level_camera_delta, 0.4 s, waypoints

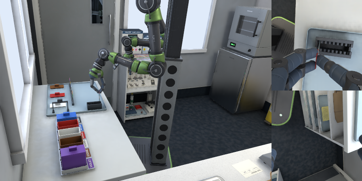R -64 617 1679, -35 92 -18, -87 -39 -29, 126, tips 0 -75 146, 12 74 147, -12 74 147. L -197 624 1288, 17 97 -16, -93 11 -35, 0, tips 0 6 145, 12 -7 146, -12 -7 146. Base. Camera 746, 3 43 90, 100 -7 0

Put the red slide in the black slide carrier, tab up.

R500500500500500500500i500500500m500500500 L501507498510500503501t500485493i500512494m500512494 B500500500
